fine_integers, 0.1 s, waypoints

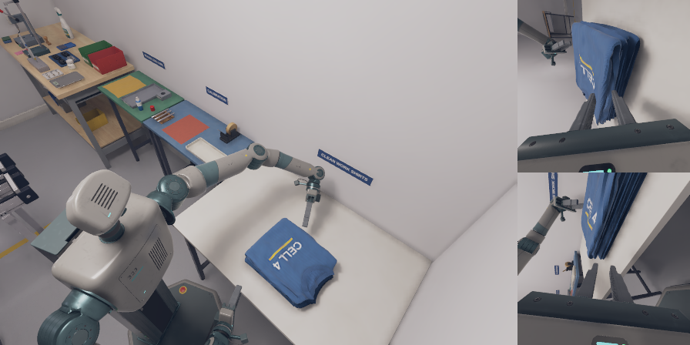R 366 120 89, -8 92 -39, 4 -39 -92, 28. L 551 519 104, 6 -86 -50, -4 50 -87, 39. Base. Camera 586 -242 1276, -23 63 -74, 94 34 0
36637,11969,8885,-19721,-957,532,2835,55111,51893,10404,-948,26919,-15572,3889,0,0,0

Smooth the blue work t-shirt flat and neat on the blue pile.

36623,11990,8905,-19753,-982,501,2835,51450,52944,9994,-757,26922,-15524,3889,15,1,1
